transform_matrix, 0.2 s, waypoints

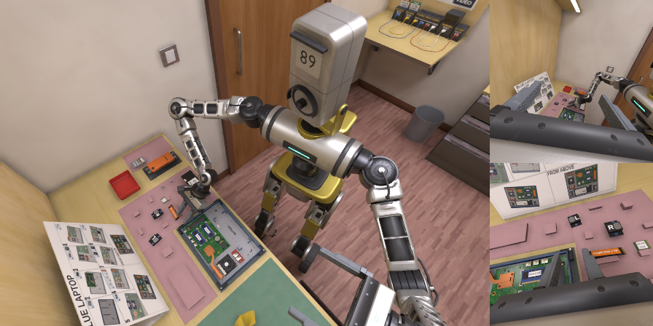R 417 -311 63, 71 -16 -68, -21 -98 0, 40. L 453 205 530, 5 -100 -7, -100 -4 -3, 110. Base. Camera 596 182 1020, -46 -38 -80, -61 79 -3
right matrix: 0.668 -0.209 0.715 0.417 -0.139 -0.978 -0.155 -0.311 0.731 0.004 -0.682 0.063; gripper: 0.040
left matrix: -0.031 -0.999 0.045 0.453 -0.071 -0.043 -0.997 0.205 0.997 -0.034 -0.070 0.530; gripper: 0.110
base: 0.000 0.000 0.000

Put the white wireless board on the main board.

right matrix: 0.675 -0.209 0.708 0.411 -0.141 -0.978 -0.154 -0.366 0.724 0.005 -0.689 0.063
left matrix: -0.031 -0.998 0.045 0.453 -0.071 -0.043 -0.997 0.205 0.997 -0.034 -0.070 0.530
